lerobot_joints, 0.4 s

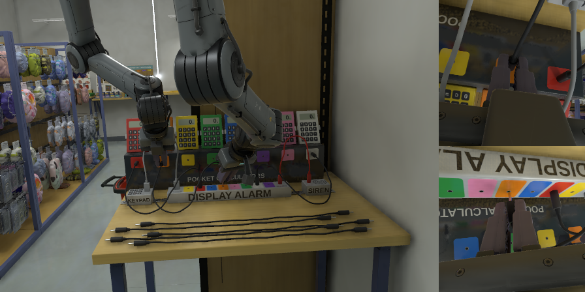R joints -1 7 -26 72 -45 -27 -15, 351 38 868, 15 69 -71, -98 21 0, 10. L joints 17 35 -84 103 -38 -97 -8, 243 204 907, 35 47 -81, -80 60 0, 10. Torso joints 668. Base. Camera -306 -734 1185, 62 75 -22, 76 -65 -4
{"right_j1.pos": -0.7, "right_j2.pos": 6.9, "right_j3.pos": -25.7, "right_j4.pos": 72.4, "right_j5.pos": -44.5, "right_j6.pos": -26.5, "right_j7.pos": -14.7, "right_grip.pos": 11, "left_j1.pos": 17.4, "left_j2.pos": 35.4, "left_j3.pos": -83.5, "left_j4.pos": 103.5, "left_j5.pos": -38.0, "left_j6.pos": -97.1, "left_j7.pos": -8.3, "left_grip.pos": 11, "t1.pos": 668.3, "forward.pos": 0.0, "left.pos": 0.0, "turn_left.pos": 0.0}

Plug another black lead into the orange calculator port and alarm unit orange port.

{"right_j1.pos": 0.6, "right_j2.pos": 6.2, "right_j3.pos": -26.3, "right_j4.pos": 68.6, "right_j5.pos": -43.3, "right_j6.pos": -25.3, "right_j7.pos": -16.1, "right_grip.pos": 0, "left_j1.pos": 18.2, "left_j2.pos": 36.7, "left_j3.pos": -83.0, "left_j4.pos": 103.4, "left_j5.pos": -38.3, "left_j6.pos": -96.3, "left_j7.pos": -8.8, "left_grip.pos": 0, "t1.pos": 668.2, "forward.pos": 0.0, "left.pos": 0.0, "turn_left.pos": 0.0}
